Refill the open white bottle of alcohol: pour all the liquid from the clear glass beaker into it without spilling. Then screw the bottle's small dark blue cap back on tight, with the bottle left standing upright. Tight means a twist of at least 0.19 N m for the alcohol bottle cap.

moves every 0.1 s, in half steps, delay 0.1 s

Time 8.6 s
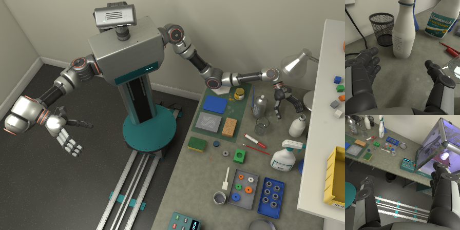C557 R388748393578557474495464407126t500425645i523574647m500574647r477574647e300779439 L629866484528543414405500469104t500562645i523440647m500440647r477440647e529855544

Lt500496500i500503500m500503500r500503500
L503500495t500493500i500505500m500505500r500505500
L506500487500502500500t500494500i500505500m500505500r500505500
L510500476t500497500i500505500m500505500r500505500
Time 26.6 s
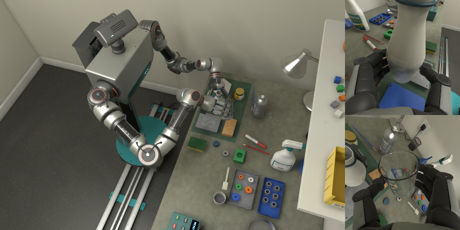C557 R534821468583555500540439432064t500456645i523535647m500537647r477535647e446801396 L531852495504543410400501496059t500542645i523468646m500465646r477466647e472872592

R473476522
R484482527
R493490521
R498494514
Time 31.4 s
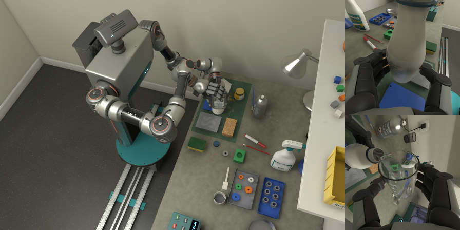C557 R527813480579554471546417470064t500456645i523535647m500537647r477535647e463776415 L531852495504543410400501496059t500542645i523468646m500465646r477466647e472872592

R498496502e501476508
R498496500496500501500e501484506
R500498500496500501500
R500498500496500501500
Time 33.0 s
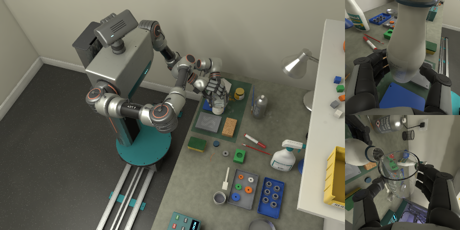C557 R528812481578551465547414480064t500456645i523535647m500537647r477535647e464765422 L531852495504543410400501496059t500542645i523468646m500465646r477466647e472872592

hold
hold
R498500500
hold
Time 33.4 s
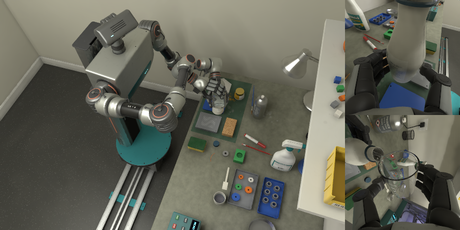C557 R528812481578551464547414481064t500456645i523535647m500537647r477535647e464764422 L531852495504543410400501496059t500542645i523468646m500465646r477466647e472872592

hold
hold
hold
hold
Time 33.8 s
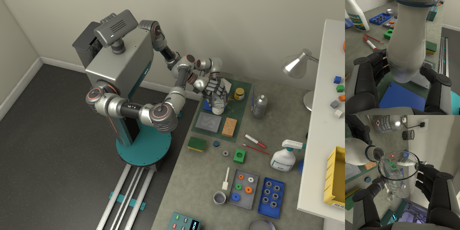C557 R527812481578551464547414481064t500456645i523535647m500537647r477535647e464764422 L531852495504543410400501496059t500542645i523468646m500465646r477466647e472872592

hold
hold
hold
hold
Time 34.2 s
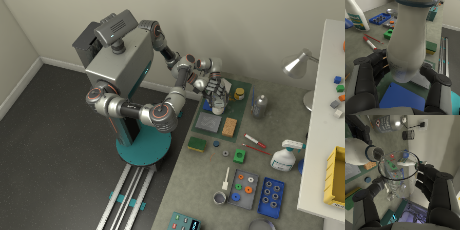C557 R527812481578551464547414481064t500456645i523535647m500537647r477535647e464764422 L531852495504543410400501496059t500542645i523468646m500465646r477466647e472872592

hold
hold
hold
hold
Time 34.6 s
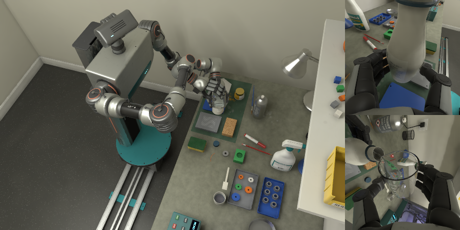C557 R527812481578551464547414481064t500456645i523535647m500537647r477535647e464764422 L531852495504543410400501496059t500542645i523468646m500465646r477466647e472872592

hold
hold
hold
R500498500
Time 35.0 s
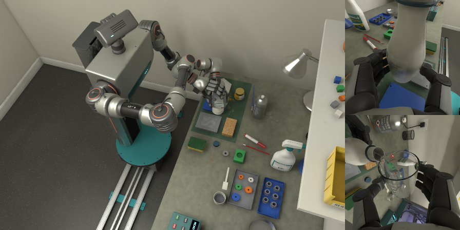C557 R527812481578551464547414481064t500456645i523535647m500537647r477535647e464764422 L531852495504543410400501496059t500542645i523468646m500465646r477466647e472872592

R500496502498500500500
R500496502496500499500
R500496502494500499500
hold
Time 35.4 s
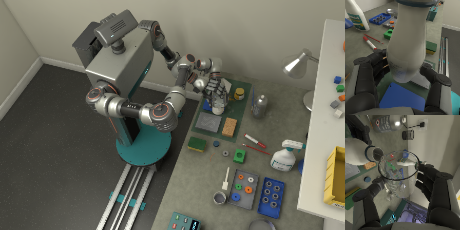C557 R528812481578550464547414482064t500456645i523535647m500537647r477535647e464764422 L531852495504543410400501496059t500542645i523468646m500465646r477466647e472872592

R500498502496500501500
R498498502496500501500e502486510
R498498502496500501500e500478512
R498498502494500501500e500478514
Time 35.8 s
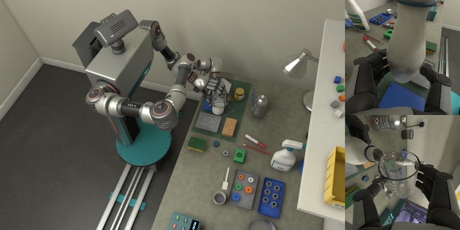C557 R528811481578549462547413485064t500456645i523535647m500537647r477535647e465762424 L531852495504543410400501496059t500542645i523468646m500465646r477466647e471872592

Re498478514
R500498500496500501500
R500496502496500501500
R498496502496500501500
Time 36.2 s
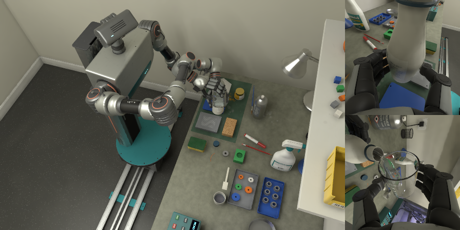C557 R528811481578548460548413488064t500456645i523535647m500537647r477535647e465758427 L531852495504543410400501496059t500542645i523468646m500465646r477466647e472873592

R498498502496500499500
R500498502494500499500
R501498504492500501500
R499496504492500501500
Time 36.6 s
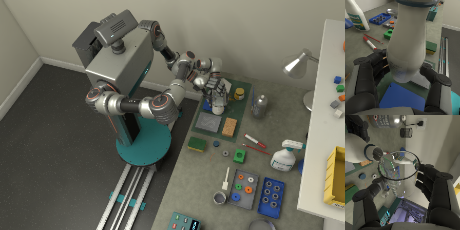C557 R528810482578547459548412491064t500456645i523535647m500537647r477535647e465757429 L531852495504543410400501496059t500542645i523468646m500465646r477466647e472872592

R499496504492500499500
R499496506490500500500
R499496508488500502500e502478528
R501496508488502502500e501470532
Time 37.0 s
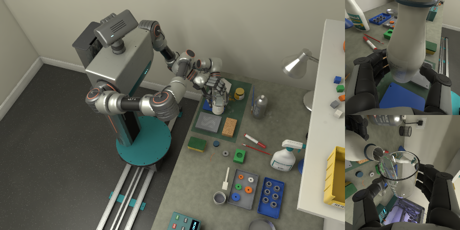C557 R528810483578544456548412497064t500456645i523535647m500537647r477535647e466755432 L531852495504543410400501496059t500542645i523468646m500465646r477466647e472872592

R499494508488500500500e501474534
R499494506486500500500e499476533
R499496506486500500500e499476535
R501496506488500502500e499478533
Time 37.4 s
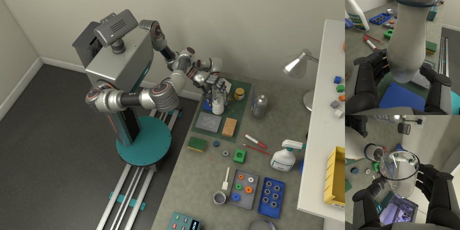C557 R528809484578540451549413506064t500456645i523535647m500537647r477535647e466749439 L531852495504543410400501496059t500542645i523468646m500465646r477466647e471872592

R501496506490500502500
R499498504492500501500e497486523
R498498502494500499500e499490516
hold
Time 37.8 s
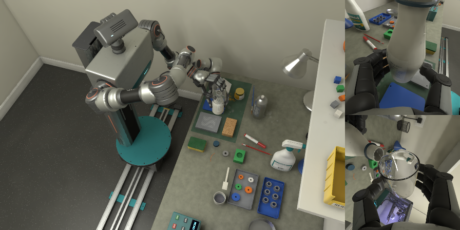C557 R528808485577536448549414513064t500456645i523535647m500537647r477535647e466745445 L531852495504543410400501496059t500542645i523468646m500465646r477466647e471872592

hold
hold
R500500500502500502500
R500500498506500501500
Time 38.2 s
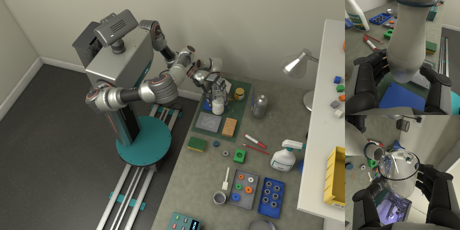C557 R528808485577535447549414514064t500456645i523535647m500537647r477535647e466745446 L531852495504543410400501496059t500542645i523468646m500465646r477466647e471872592

R499502494514500500500
R498504490522500499500
R500506486530500499500
R499506482534500499500
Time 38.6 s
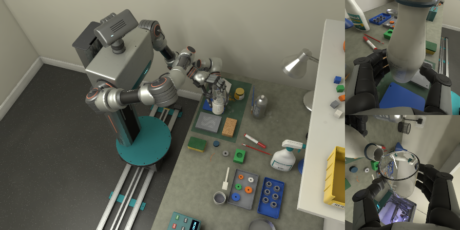C557 R528809484577541451549413505064t500456645i523535647m500537647r477535647e465746441 L531852495504543410400501496059t500542645i523468646m500465646r477466647e471872592

R497506480536500498500
R499506480538500498500
R499506480538500498500
R499506478538500498500
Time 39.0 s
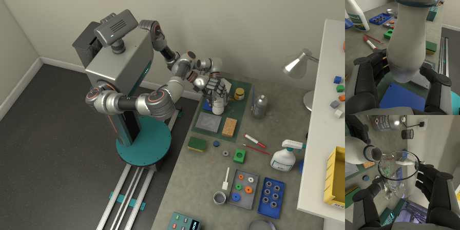C557 R528810481578552464548414481064t500456645i523535647m500537647r477535647e462750426 L531852495504543410400501496059t500542645i523468646m500465646r477466647e471872592

R498504476538500498500
R502506471536500496500
R525522464528502496500
R548538460522502497500
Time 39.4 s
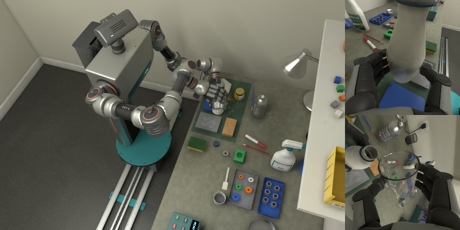C557 R528812475579558480546422457064t500456645i523535647m500537647r477535647e455757411 L531852495504543410400501496059t500542645i523468646m500465646r477466647e471872592

R562548468526504496500
R566550480531508493500
R567550486535508492500
R565552488535508492500
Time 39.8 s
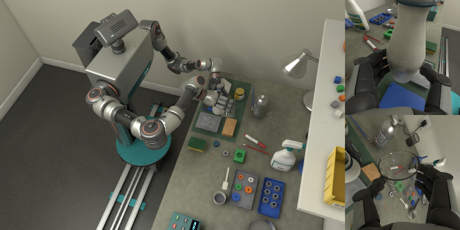C557 R540822469580558489541432440064t500456645i523535647m500537647r477535647e454770404 L531852495504543410400501495059t500542645i523468646m500465646r477466647e471872592

R565554490535508492500
R566554494537508492500
R564556496537508490500
R564556496535508490500
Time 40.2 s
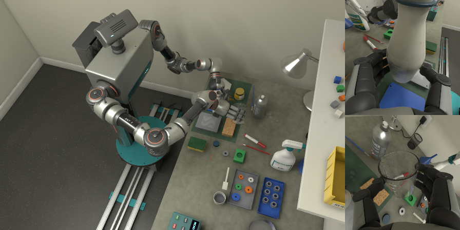C557 R555834466583556499534449421064t500456645i523535647m500537647r477535647e455785403 L531852495504543410400501495059t500542645i523468646m500465646r477466647e471872592

R564554496535508492500
R564554498537510492500
R565554500537510490500
R565556500535508490500
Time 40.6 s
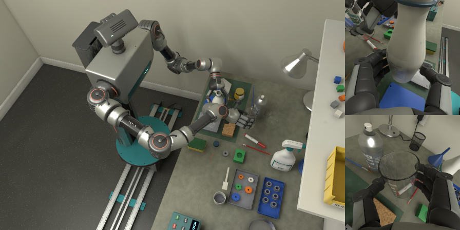C557 R569846465586550508525471408064t500456645i523535647m500537647r477535647e457800408 L531852495504543410400501495059t500542645i523468646m500465646r477466647e471872592

R563558502535508492500
R557560505535508492500
R543558505525506494500
R529552504514504496500
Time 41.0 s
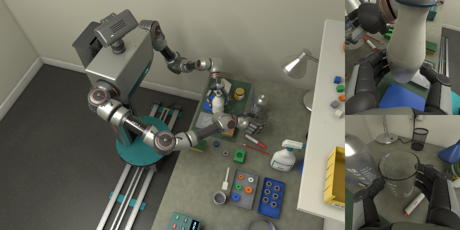C557 R583859465589542515518496402064t500456645i523535647m500537647r477535647e460812418 L531852495504543410400501495059t500542645i523468646m500465646r477466647e471872592

R515536504506502497500
R505522503
R502516502
R500512502
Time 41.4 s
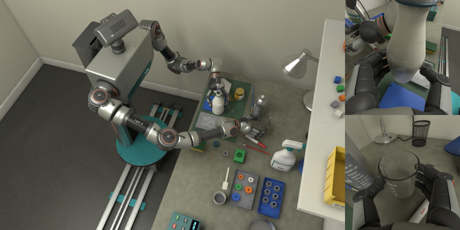C557 R587867466590540516516502401064t500456645i523535647m500537647r477535647e462817425 L531852495504543410400501496059t500542645i523468646m500465646r477466647e471872592

R500510502
R500508502
R500506500
R500504500
